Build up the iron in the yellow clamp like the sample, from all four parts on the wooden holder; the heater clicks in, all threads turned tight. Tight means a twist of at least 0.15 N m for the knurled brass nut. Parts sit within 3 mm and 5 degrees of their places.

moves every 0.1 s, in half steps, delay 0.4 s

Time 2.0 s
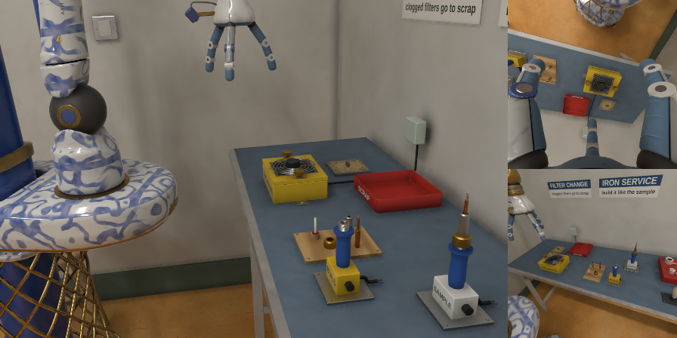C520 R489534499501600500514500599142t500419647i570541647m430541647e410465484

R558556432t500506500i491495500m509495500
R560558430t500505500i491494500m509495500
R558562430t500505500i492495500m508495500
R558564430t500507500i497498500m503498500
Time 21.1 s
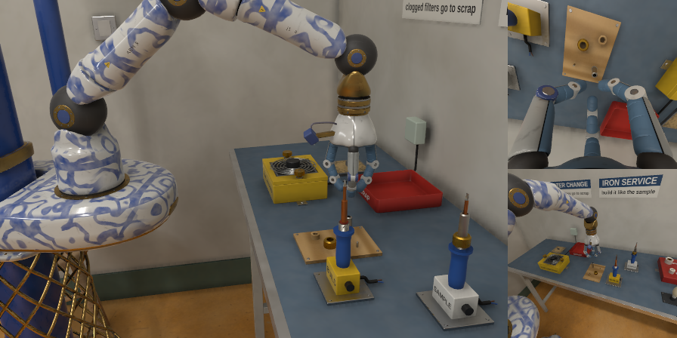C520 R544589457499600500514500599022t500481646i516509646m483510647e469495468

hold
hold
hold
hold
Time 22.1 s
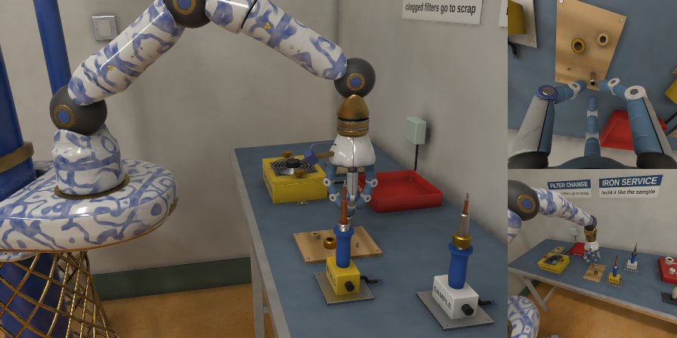C520 R544598458500600500514500599022t500481646i516509646m483510647e472499468

Rt500504500i496498500m504498500
Rt500504500i496498500m504498500
Rt500504500i496498500m504498500
Rt500499500i500499500m504498500
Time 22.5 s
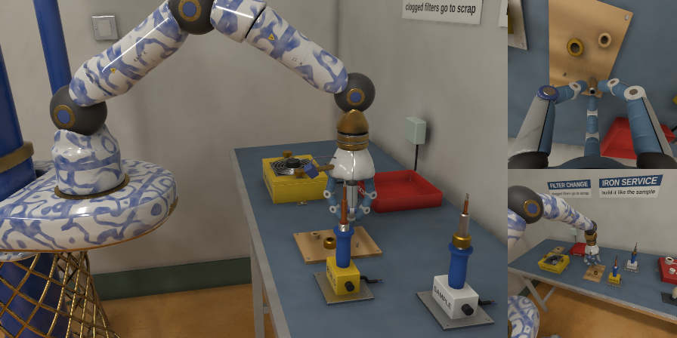C520 R544605458500600500514500599016t500484646i514508646m486508646e475502467

Rt500502499i496497498m503498498
R500492500t500505497i492495495m507496495
R500482500m506497496
R498464498i493497496
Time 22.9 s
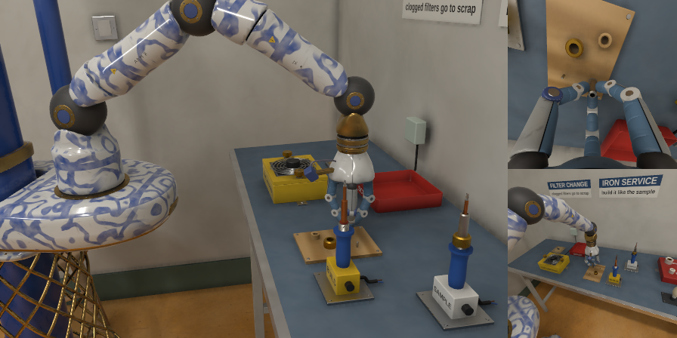C520 R544606458500600500514500599010t500487647i512507647m489506647e475502467

R497446494m505497497
R496426482
R492416469i494496497e473468497
R490414455
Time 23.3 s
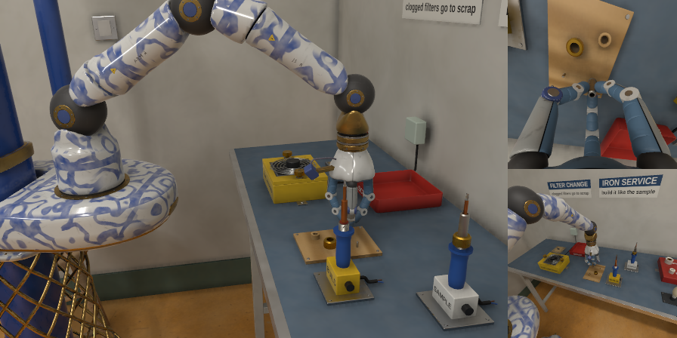C520 R544604458500600500514500599009t500487646i511506646m490505646e474501467

R488416449
R484422439
R482426436
R483430432
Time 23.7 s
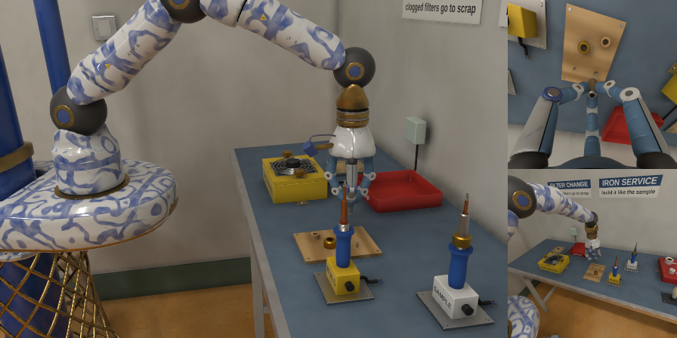C520 R543590455500600500514500599009t500487646i511506646m490505646e469495467

R483432428
R481438426
R480442424
R481452432
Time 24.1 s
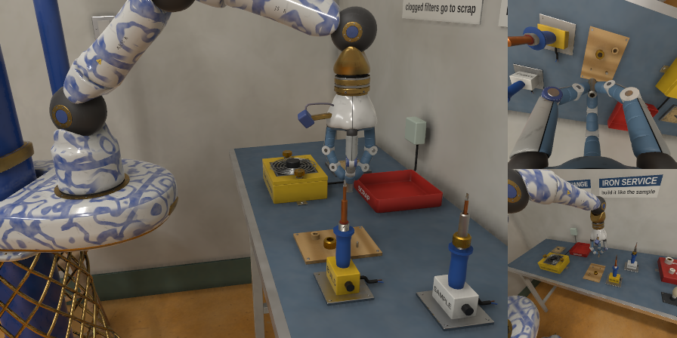C520 R540571441500600500514500599009t500487646i511506646m490505646e463490462

R484464437
R488480453
R492492467
R496500484
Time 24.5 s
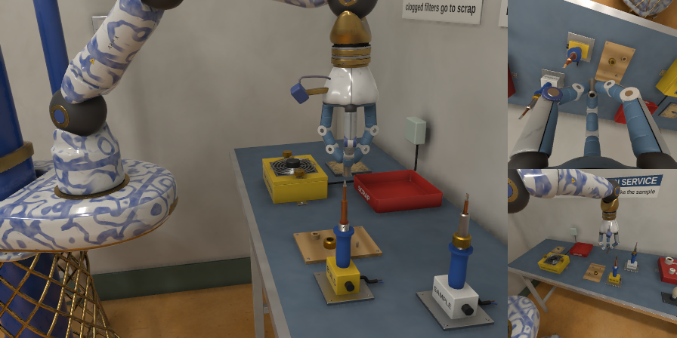C520 R536558425500600500514500599009t500487646i511506646m490505646e461490456

hold
R500500500
hold
R500500500
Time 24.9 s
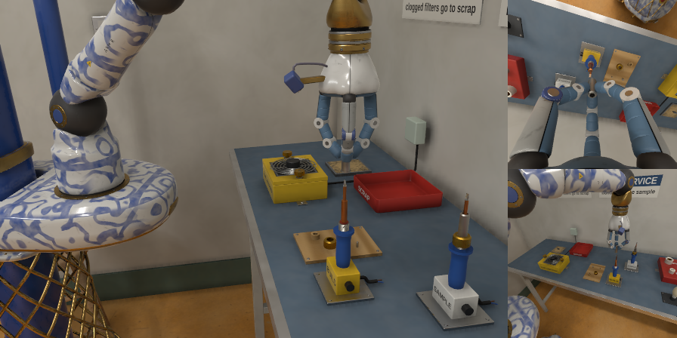C520 R534555417500600500514500599009t500487646i511506646m490505646e461492452

R500508500
R500518500
R498528500
R500532502
R500532502
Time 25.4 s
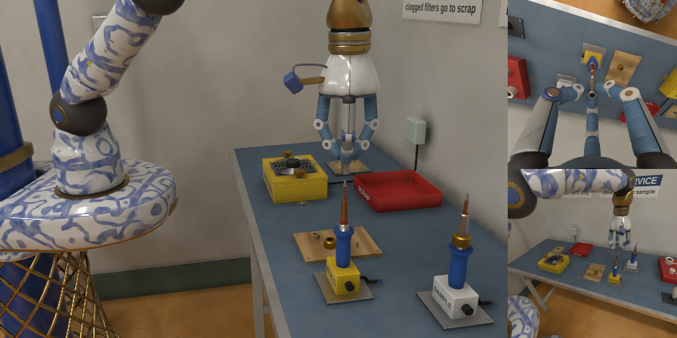C520 R533555416500600500514500599009t500487646i511506646m490505646e461492452

R500530500
R498526500
R500518500
R500514500
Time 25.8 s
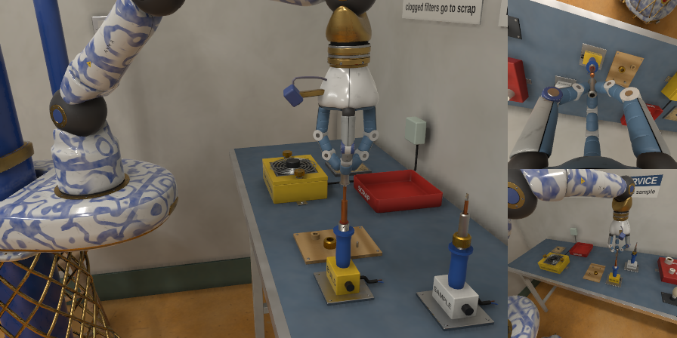C520 R533560416500600500514500599009t500487646i511506646m490505646e461492452

R500512500
R500510500
R500510500
R500514500
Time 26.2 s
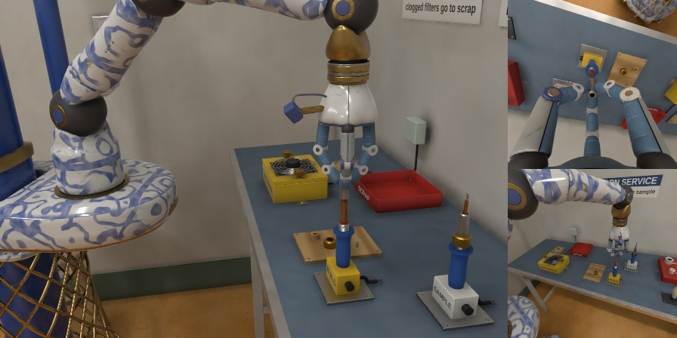C520 R533566416500600500514500599009t500487646i511506646m490505646e461493452

R498520500
R500524500
R500524500
R500524500
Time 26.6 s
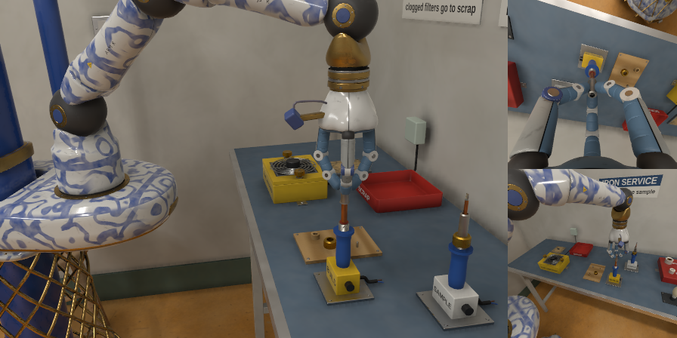C520 R534568416500600500514500599009t500487646i511506646m490505646e462493452

R500520500
R500512500
R500508500
hold
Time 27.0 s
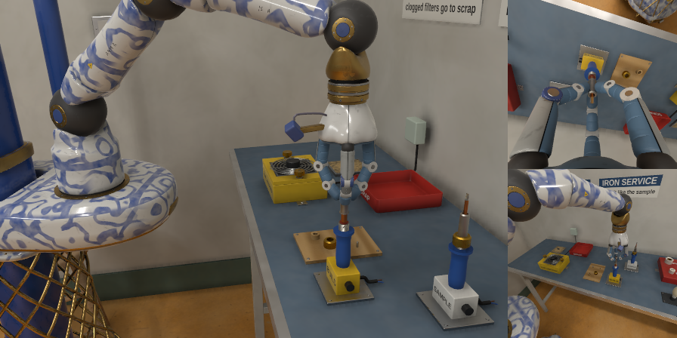C520 R534573416500600500514500599009t500487646i511506646m490505646e462494451

hold
hold
Rt500503499i497498499m502498499
Rt500500499i499500500m501500500
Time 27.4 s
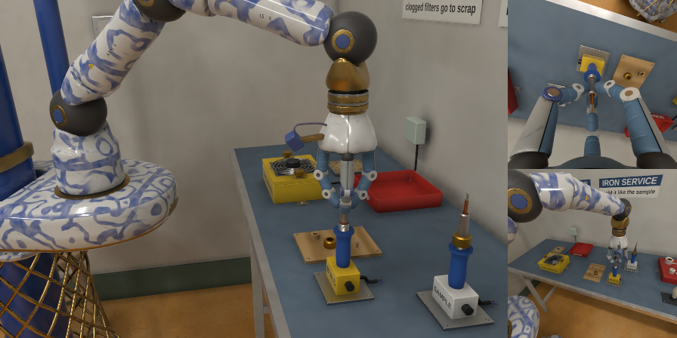C520 R534576416500600500514500599009t500487646i511506646m490505646e463495451

Rt500499500i501500500m499500500
Rt500498500i501501500m499501500
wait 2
R500494500t500495500i505502500m495503500
R500482500t500490500i509505500m490506500
R500462500t500491500
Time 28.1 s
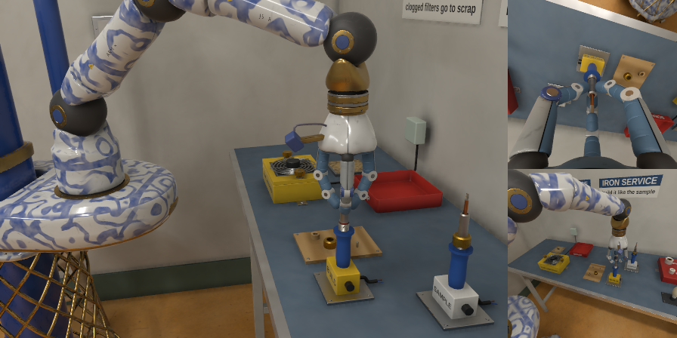C520 R534576416500600500514500599011t500486646i512507647m489506646e463495451

R500444500500498500500
R501426506500494500500
R500414518500488500500
R499438542500484500500
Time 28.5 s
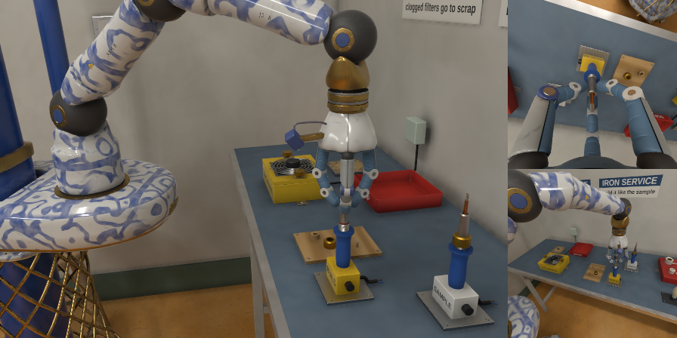C520 R533575416500600500514500599020t500481646i516509647m485508646e462494451

R498494567500482500500
R500542579500480502500
R499570575502478502500
R498582563502478500500
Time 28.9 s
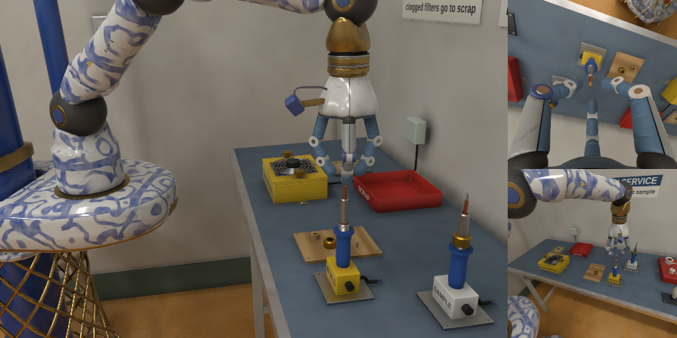C520 R534558419500600499508500600033t500475646i521512647m479512646e459490454

R497588555500478500500
R498592551500478500500
R499596544500478500500e522516511
R498592534500482498500
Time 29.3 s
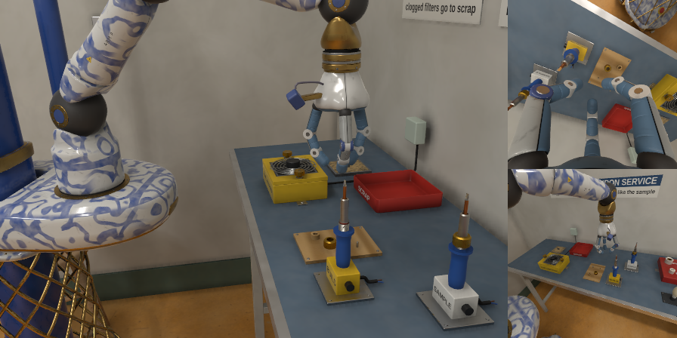C520 R533568434500600500493500600033t500475646i521512647m478512646e458487459

R497584525500486498500
R498570514502490500500
R499552508502492500500
R500532504
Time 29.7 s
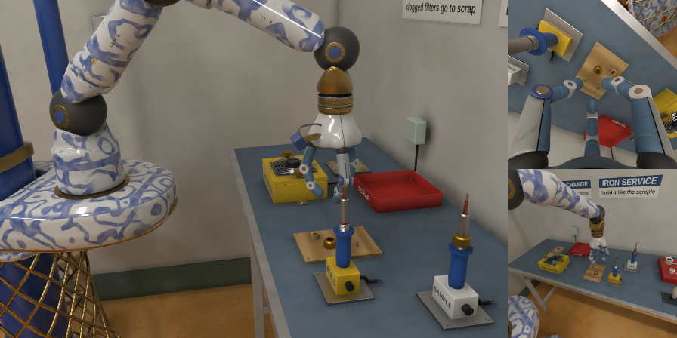C520 R533585443499600500479500598034t500475646i521512647m478512646e461489461

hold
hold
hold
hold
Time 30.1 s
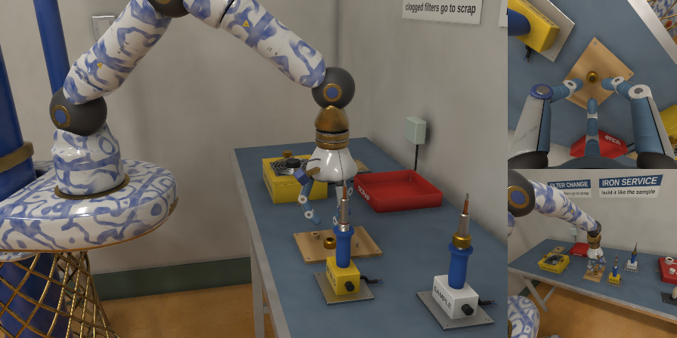C520 R532600447500600500471500596034t500475646i521512647m478512646e466493460

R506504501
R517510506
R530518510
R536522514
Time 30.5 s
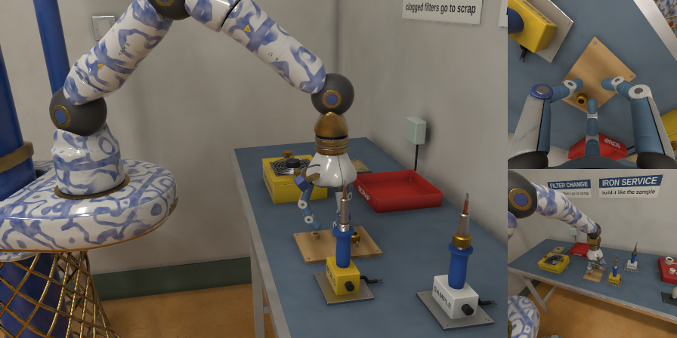C520 R533602447500600500471500596034t500475646i521512647m478512646e466494460

R532518512
R523512509
R511510505
R502514502
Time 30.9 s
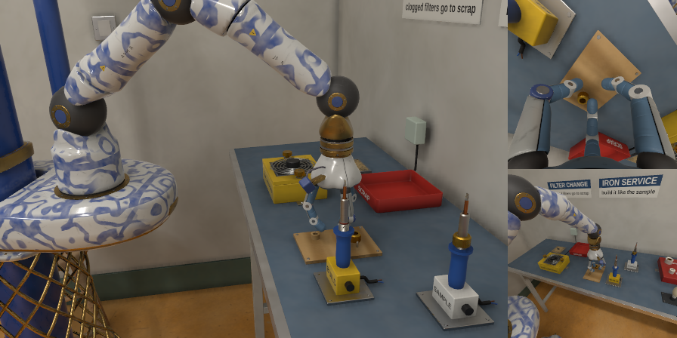C520 R537604448500600500471500596034t500475646i521512647m478512646e470499460

R498518500
R498524498t500502501i497498500m500500502
R498526496498500502500t500504500i495497500m501500502
R496526497t500504500m499500503
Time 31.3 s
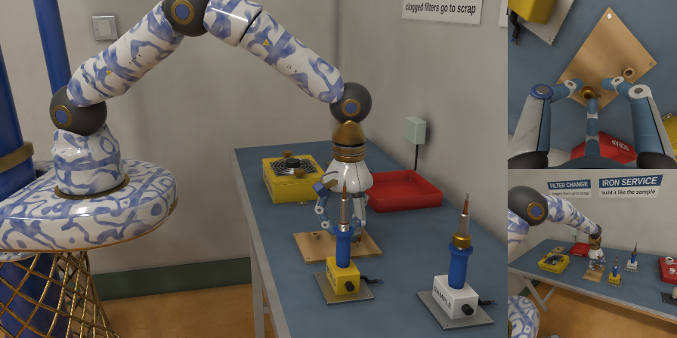C520 R541607450500600500471500596033t500475646i521512647m479512646e473502461

Rt500505500i495497500
Rt500505500i495497500m498501504
Ri495497499
Rt500505500i495497500m493504505
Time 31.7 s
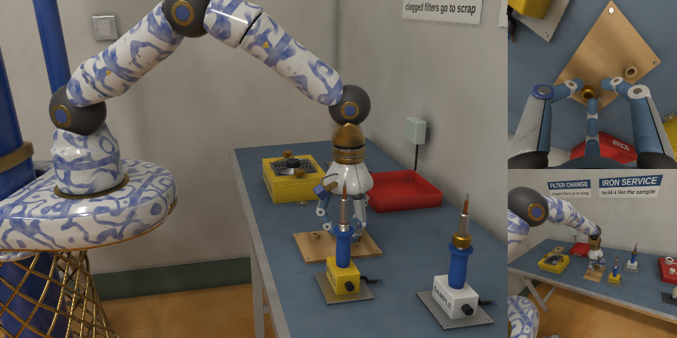C520 R542608451502600501471500596029t500477647i519511647m482511643e473502461

Rt500505500i495497500
Rt500505500
Rt500505500i495497500m493504505
Rt500505500i495497500
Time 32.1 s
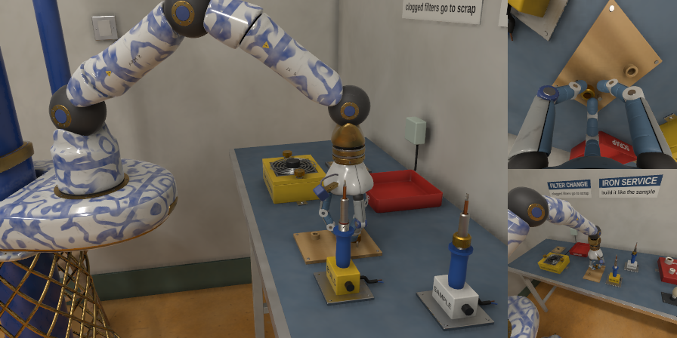C520 R542608451502600501471500596019t500483646i513507647m482510642e473502461

Rt500505500i495497500m493504505
R495518495t500505500m493504505
R496510497i498499499
R496494497t500504498i494496496m498501504
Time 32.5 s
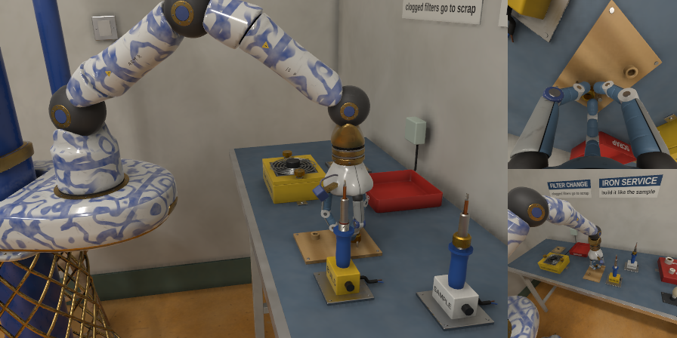C520 R542608451502600501471500596014t500488647i509505647m481511642e473502460

R495468495499496504500i493495496m499500503
R497440490498492502500t500504497
R493412479498488500500t500504498m501499500
R492398467500484500500t500501500i499498499m498500501
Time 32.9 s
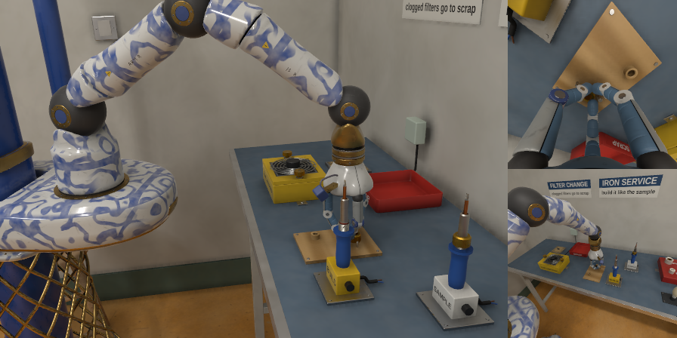C520 R541608450501600501471500596010t500493647i506504648m479513643e473502460

R490394455500480502500t500503500m502499501
R487400447500480502500t500503500
R486404439500480502500i499498499m503498500
R486408435500478500500m504498500
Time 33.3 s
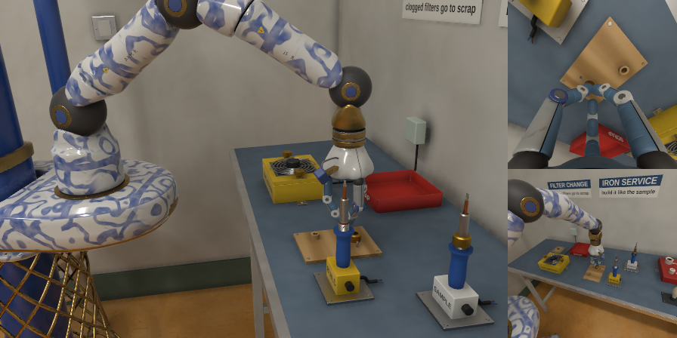C520 R540594447501600500464501593009t500493646i504504647m479513645e467495459

R485414429500478500500t500502499m504498500
R483420426500482500500m503498500
R483434430500486502500m504498500
R487458441500490502500m504498500
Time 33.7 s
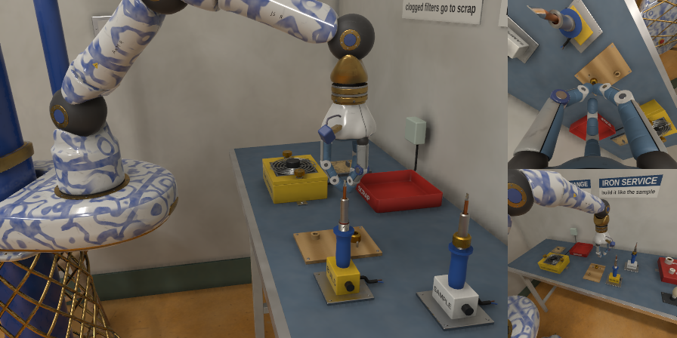C520 R538575437500600500453500588009t500493648i505505648m480512646e462491456

R491486457500494500500m504498500
R492504471500496500500m504498500
Rm504497500
Rm504497500
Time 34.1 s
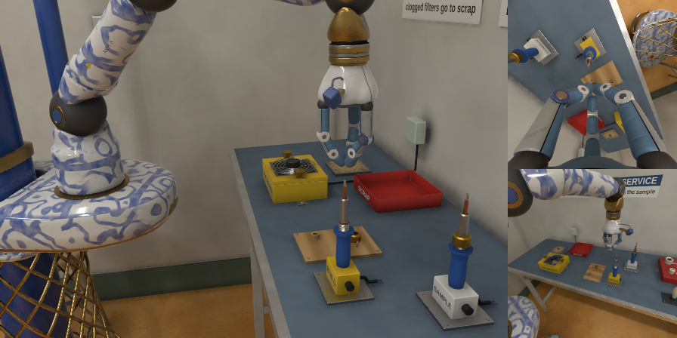C520 R535558423500600500441500581006t500493647i506505648m484510646e459491451

Rm504497500
R500502500m504498500
R502506504t500495499i505501499m501500500
R506516517t500489499i509504499m495503500
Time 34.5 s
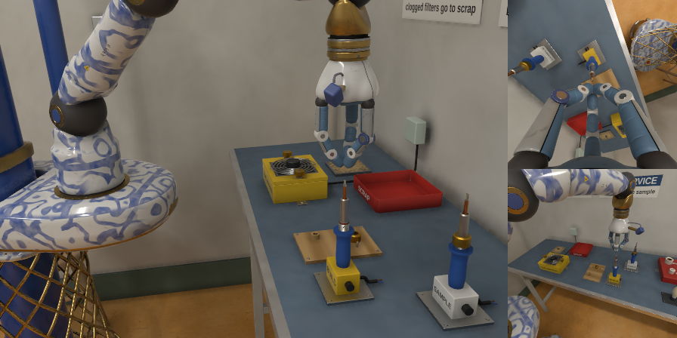C520 R533557416500600500438500579003t500493647i506505648m488507646e459492448

R512528535t500486499i514507499m489506500
R518542550t500486500i513507500m488507500
R522556562
R525566571t500495500m495503500e520502532
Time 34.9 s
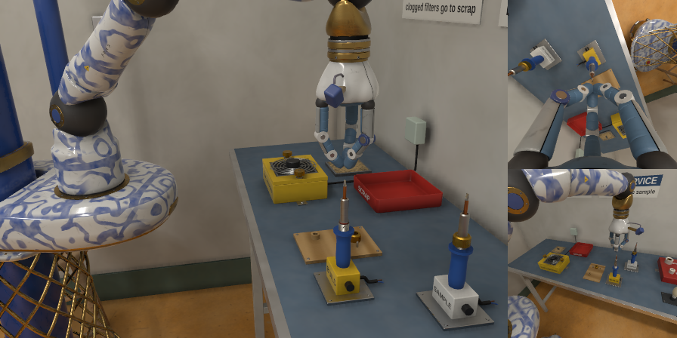C520 R533557416500600500438500579001t500493647i506505648m491505647e459492448

R526574577e524508533
R526580579
R525584573
R524582568
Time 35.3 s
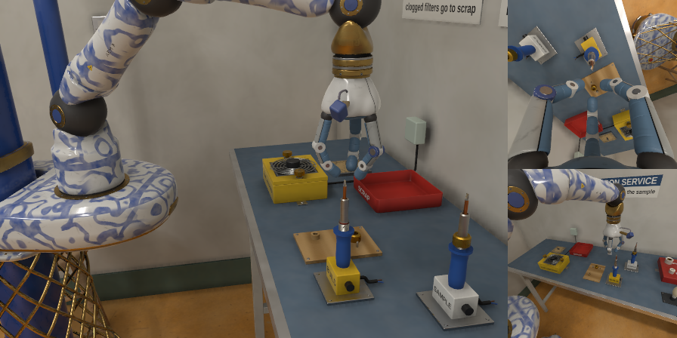C520 R537566426500600500438500579030t500477647i520512647m481511647e461492451

R520582560
R516574544
R509562527
R504546514
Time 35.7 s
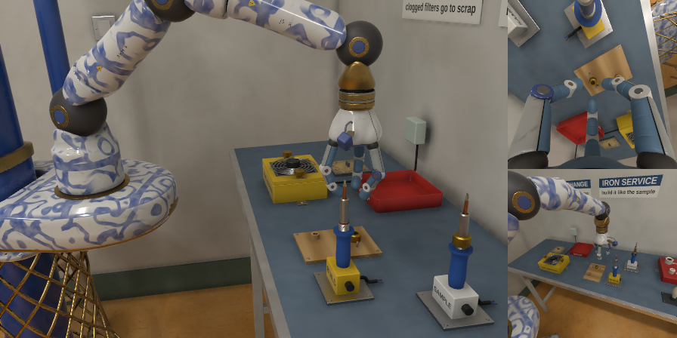C520 R543585444499600500438500579034t500475646i521513647m479512647e468497459

R501528506
R500510502
hold
hold
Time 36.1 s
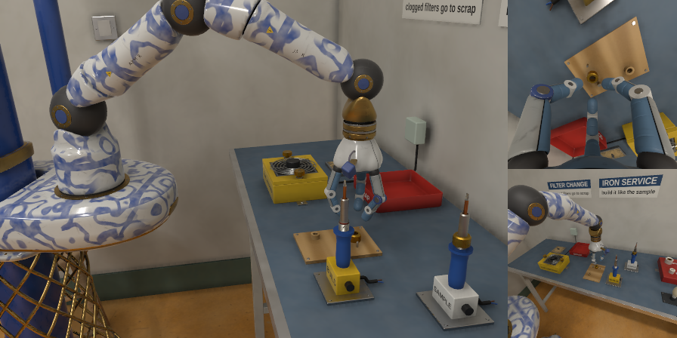C520 R546600452499600500438500579034t500475646i521513647m479512647e473503460

hold
R500508500
R500518500
R500526500
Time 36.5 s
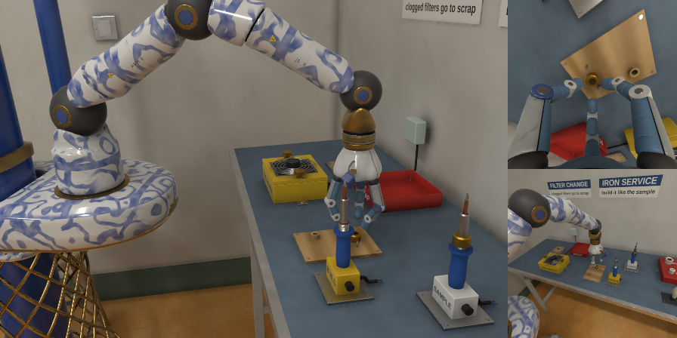C520 R546602452500600500438500579034t500475646i521513647m479512647e474503460

R500530500
R500528500
R500524500t500503500i497498500m503498500
R500518500t500505500i495497500m505497500
R500510498
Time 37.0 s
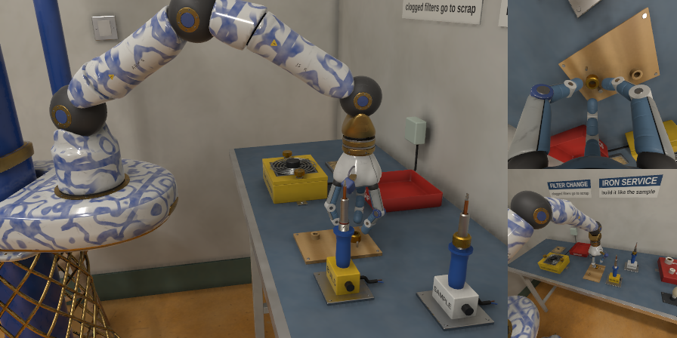C520 R546605452500600500438500579034t500475646i521513647m479512647e474505460

R500504498t500505500i495497500m505497500
Rt500505500i495497500m505497500
R500504500t500502500i498498500
Ri498498499m502499499
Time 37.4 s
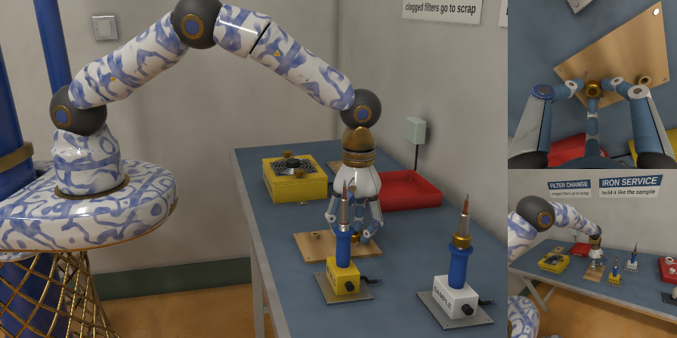C520 R546611452500600500438500579027t500478647i519511647m481511647e476507460

R500504500t500504498i494496497m506497497
R500496500t500508496i489494495m509495495
R500482500t500510496i488493494m511494494
R500458498
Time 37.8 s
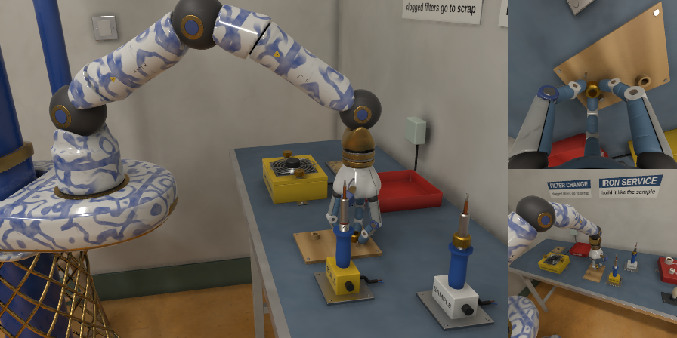C520 R546610452500600500438500579022t500481647i517510647m484509647e476507460

R497438494
R494418485t500508496
R491402473
R487396459
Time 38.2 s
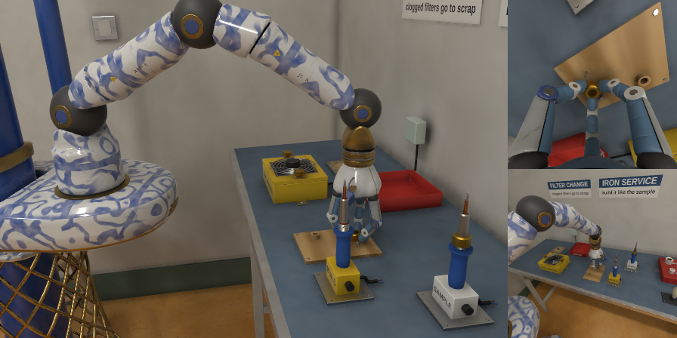C520 R546608452500600500438500579020t500482646i515510647m485508646e475505460

R484400450
R478408440
R477412430
R475420425
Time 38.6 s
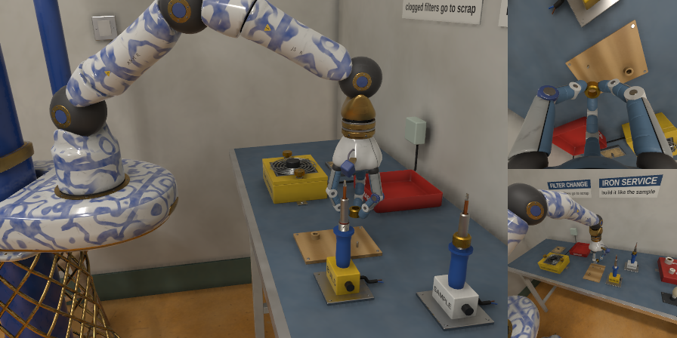C520 R544590448500600500438500579020t500482646i515510647m485508646e468497459

R472430421
R472442423
R475456431
R481478448
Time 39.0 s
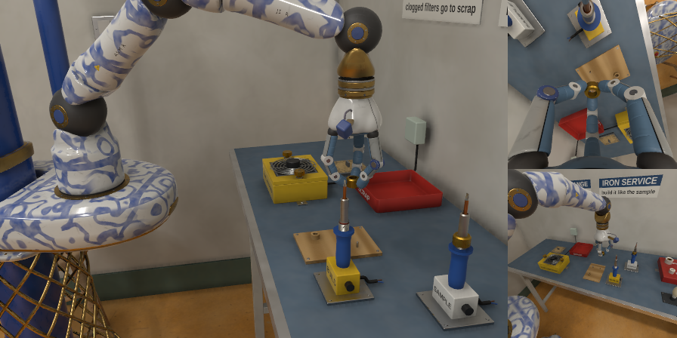C520 R540571435500600500438500579020t500482646i515510647m485508646e462492454

R487494463
R494500481i490492494
hold
hold
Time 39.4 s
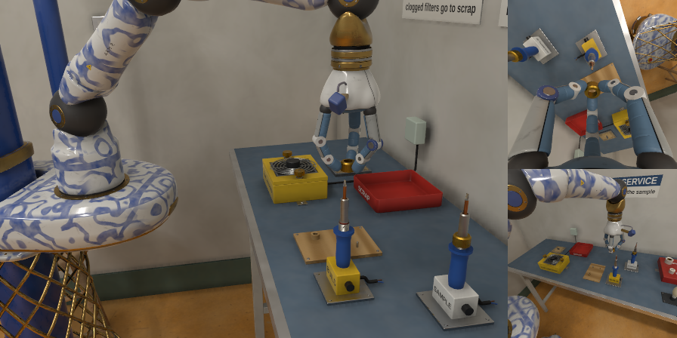C520 R535560420500600500438500579020t500482646i515510647m485508646e459492449

hold
R500512500
R498526500
R498536500
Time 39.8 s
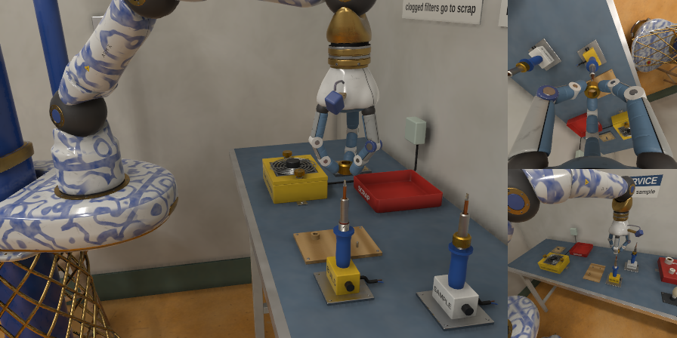C520 R533559416500600500438500579019t500482646i515509646m485508646e459493448

R500538500
R500536500
R500532500
R498528500
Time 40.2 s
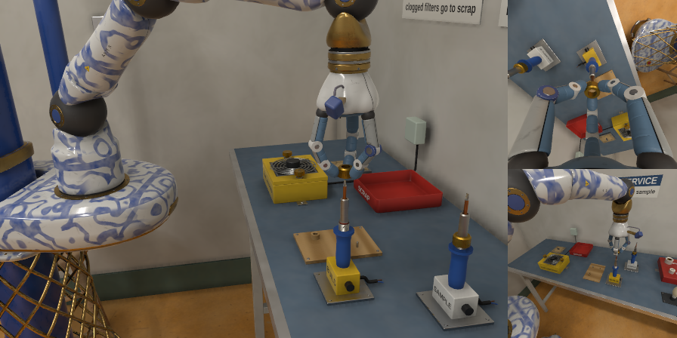C520 R533563416500600500438500579019t500482646i516509646m485508646e459493448

R500522500
R500516500
R500512500
R500512500
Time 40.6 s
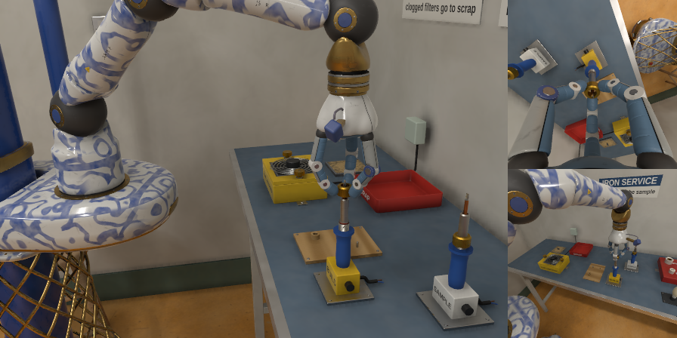C520 R533570416500600500438500579019t500482646i516509646m485508646e460494447

R500512500
R500514500
R500518500
R500522500
